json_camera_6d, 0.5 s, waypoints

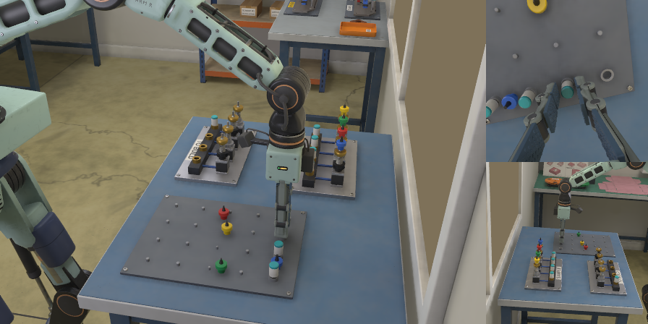R 78 119 1057, 0 86 51, 19 -50 85, 26. Base. Camera 673, 0 -86 -51
{"arm": {"position": [0.078, 0.119, 1.057], "rotation": [-0.982, -0.098, 0.165, 0.191, -0.496, 0.847], "gripper": 0.026}, "base": [0.000, 0.000, 0.000]}

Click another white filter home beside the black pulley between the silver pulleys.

{"arm": {"position": [0.078, 0.119, 1.057], "rotation": [-0.982, -0.097, 0.165, 0.191, -0.495, 0.847], "gripper": 0.000}, "base": [0.000, 0.000, 0.000]}
